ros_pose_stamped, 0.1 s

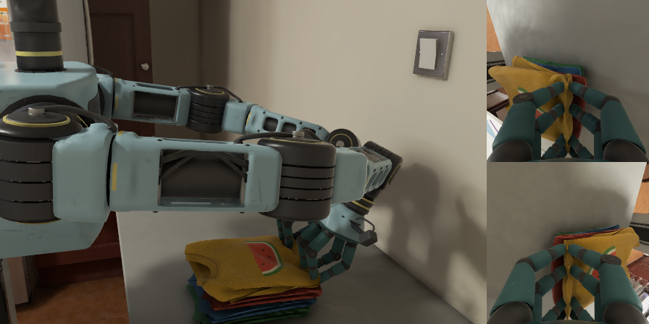R 480 -62 865, -47 2 -88, -88 0 47, 0, tips 19 -9 128, 19 8 128, -19 10 129, -19 -8 128. L 482 51 866, -47 -2 -88, 88 -2 -47, 4, tips 19 9 128, 19 -11 129, -19 -10 129, -19 8 128. Base. Camera 151 -694 1292, 28 91 -30, 96 -28 2
right_pose: {position: {x: 0.4796, y: -0.0621, z: 0.8654}, orientation: {x: 0.686, y: -0.686, z: -0.180, w: 0.162}}
right_gripper: {position: 0.0004}
right_thumb: {thumb_x: 0.0188, thumb_y: -0.0089, thumb_z: 0.1282}
right_index: {index_x: 0.0186, index_y: 0.0076, index_z: 0.1279}
right_middle: {middle_x: -0.0186, middle_y: 0.0096, middle_z: 0.1292}
right_ring: {ring_x: -0.0186, ring_y: -0.0080, ring_z: 0.1284}
left_pose: {position: {x: 0.4815, y: 0.0515, z: 0.8657}, orientation: {x: -0.692, y: -0.680, z: 0.179, w: 0.164}}
left_gripper: {position: 0.0035}
left_thumb: {thumb_x: 0.0189, thumb_y: 0.0087, thumb_z: 0.1279}
left_index: {index_x: 0.0186, index_y: -0.0110, index_z: 0.1293}
left_middle: {middle_x: -0.0186, middle_y: -0.0104, middle_z: 0.1294}
left_ring: {ring_x: -0.0186, ring_y: 0.0080, ring_z: 0.1281}
base: {forward: 0.0000, left: 0.0000, turn_left: 0.000}

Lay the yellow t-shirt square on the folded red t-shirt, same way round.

right_pose: {position: {x: 0.4814, y: -0.0625, z: 0.8672}, orientation: {x: 0.685, y: -0.689, z: -0.179, w: 0.159}}
right_gripper: {position: 0.0000}
right_thumb: {thumb_x: 0.0188, thumb_y: 0.0030, thumb_z: 0.1227}
right_index: {index_x: 0.0186, index_y: -0.0114, index_z: 0.1179}
right_middle: {middle_x: -0.0186, middle_y: -0.0124, middle_z: 0.1172}
right_ring: {ring_x: -0.0186, ring_y: 0.0120, ring_z: 0.1174}
left_pose: {position: {x: 0.4829, y: 0.0515, z: 0.8678}, orientation: {x: -0.693, y: -0.680, z: 0.177, w: 0.159}}
left_gripper: {position: 0.0000}
left_thumb: {thumb_x: 0.0189, thumb_y: -0.0043, thumb_z: 0.1224}
left_index: {index_x: 0.0186, index_y: 0.0125, index_z: 0.1163}
left_middle: {middle_x: -0.0186, middle_y: 0.0141, middle_z: 0.1154}
left_ring: {ring_x: -0.0186, ring_y: -0.0130, ring_z: 0.1161}
base: {forward: 0.0000, left: 0.0002, turn_left: 0.000}
